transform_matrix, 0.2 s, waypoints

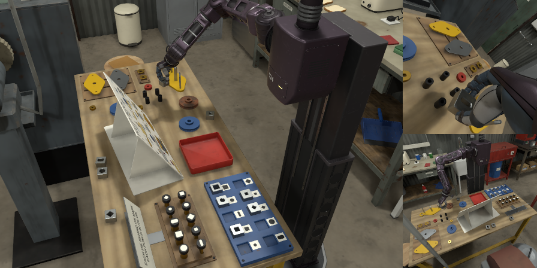R 348 -567 935, 0 0 -100, 33 -94 0, 30, tips 13 15 104, 20 58 105, 6 58 105, -8 35 47, -18 36 42. Base. Camera 666 850 1843, -25 -72 -65, -94 33 1
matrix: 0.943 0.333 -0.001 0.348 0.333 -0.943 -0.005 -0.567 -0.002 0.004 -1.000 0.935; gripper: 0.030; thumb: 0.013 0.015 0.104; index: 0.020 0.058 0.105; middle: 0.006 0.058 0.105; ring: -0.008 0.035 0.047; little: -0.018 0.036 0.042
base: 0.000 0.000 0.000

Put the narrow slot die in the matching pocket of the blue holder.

matrix: 0.866 0.499 0.000 0.351 0.499 -0.866 -0.004 -0.550 -0.002 0.004 -1.000 0.943; gripper: 0.016; thumb: 0.014 0.039 0.098; index: 0.018 0.045 0.101; middle: 0.005 0.048 0.101; ring: -0.008 0.036 0.047
